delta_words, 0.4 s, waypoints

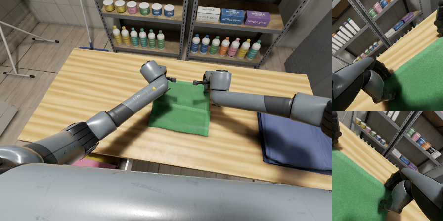R 203 660 490, 0 100 2, 15 -2 99, 36, tips 17 20 124, 26 73 125, 6 73 125, -15 74 121. L -24 660 525, 0 100 1, -15 2 -99, 36, tips 17 -21 124, 26 -73 125, 6 -73 125, -15 -74 121. Base. Head 5 62. Camera 1483, 0 88 47, 100 0 0

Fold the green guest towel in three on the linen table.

R right 1 down 4 away 1 tipaway 0 close 1t500500500i500500500m500500500r500500500 L down 3 away 1 tipright 1 close 1t500500500i500500500m500500500r500500500 B500500500 E499500
